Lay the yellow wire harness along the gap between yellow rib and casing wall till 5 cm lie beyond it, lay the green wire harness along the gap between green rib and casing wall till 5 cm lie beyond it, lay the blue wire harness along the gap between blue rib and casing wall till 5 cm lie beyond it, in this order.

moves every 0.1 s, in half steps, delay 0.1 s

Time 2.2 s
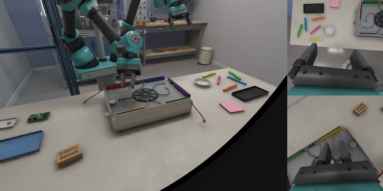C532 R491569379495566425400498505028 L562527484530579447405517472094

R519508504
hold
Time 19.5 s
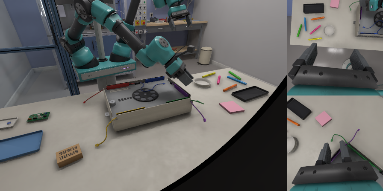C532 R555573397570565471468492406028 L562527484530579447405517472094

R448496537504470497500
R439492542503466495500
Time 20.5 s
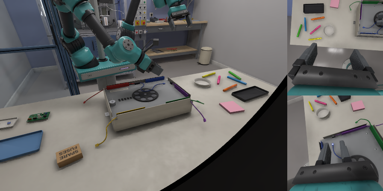C532 R524569420580558517522500402028 L562527484530579447405517472094

R491510508
hold
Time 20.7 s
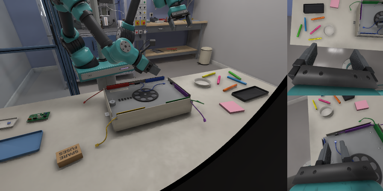C532 R522570422580556521525500403028 L562527484530579447405517472094

hold
hold
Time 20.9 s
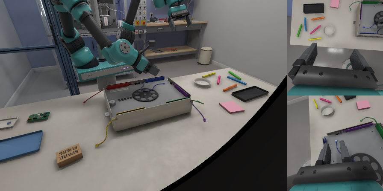C532 R522570422580556521526500403028 L562527484530579447405517472094

hold
R511508502500498500500
R522520506500496498500
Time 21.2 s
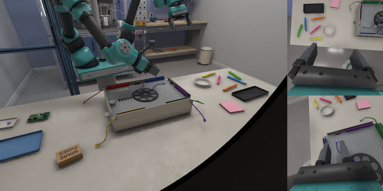C532 R522570422580557521526500403028 L562527484530579447405517472094

R532530510500494500500
R539538513500494500500
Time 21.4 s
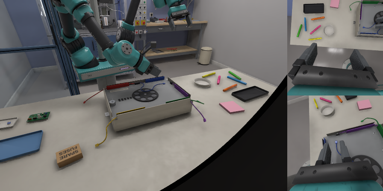C532 R524572423580556522527500404028 L562527484530579447405517472094

R543542512500494500500
R541542510500494500500
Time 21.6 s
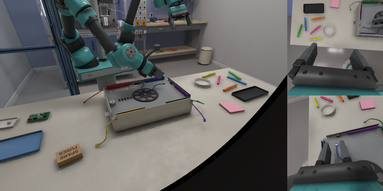C532 R528576424579556524530500405028 L562527484530579447405517472094

R531538510
R520532508
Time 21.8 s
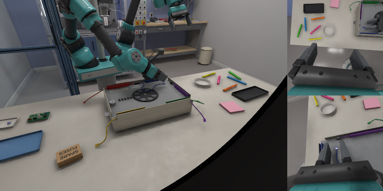C532 R533581425578556526532500405028 L562527484530579447405517472094

R511522504
R504514499
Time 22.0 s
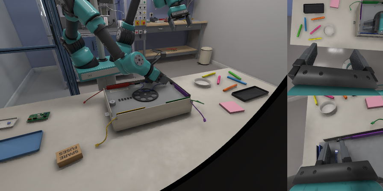C532 R535585426578556527532500405028 L562527484530579447405517472094

R502512500500500500500
L500500498
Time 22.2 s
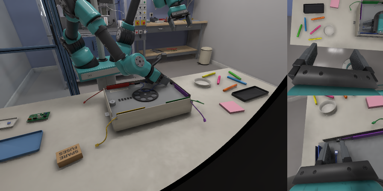C532 R535585426578556527533500405028 L562527484530579447405517472094

hold
L500500500
R502512500498500500472
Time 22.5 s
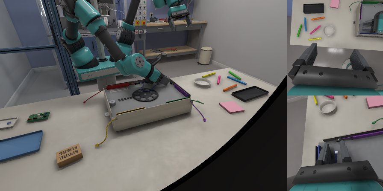C532 R535585426578556527533500405028 L562527484530579447405517472094

hold
hold
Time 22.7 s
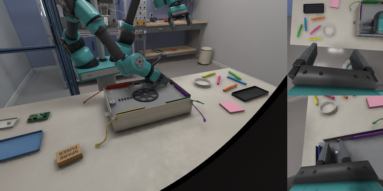C532 R535585427578556528533500406022 L562527484530579447405517472094

hold
hold
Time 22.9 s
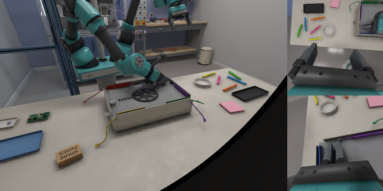C532 R535585427578556528533500406008 L562527484530579447405517472094

hold
R503508495
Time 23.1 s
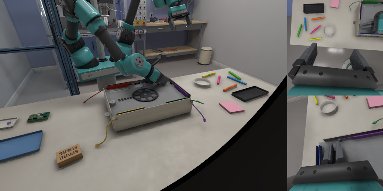C532 R535585427578556528533500406008 L562527484530579447405517472094

R504494497
R504474497
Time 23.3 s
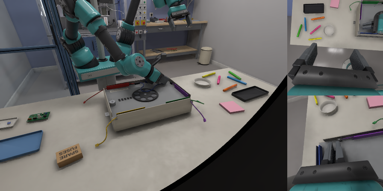C532 R535585427578556527533500406008 L562527484530579447405517472094

R503446504
R502426508
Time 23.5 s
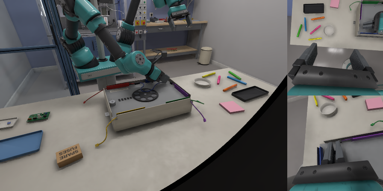C532 R536581427578556527533500405008 L562527484530579447405517472094

R506418521
R512414532
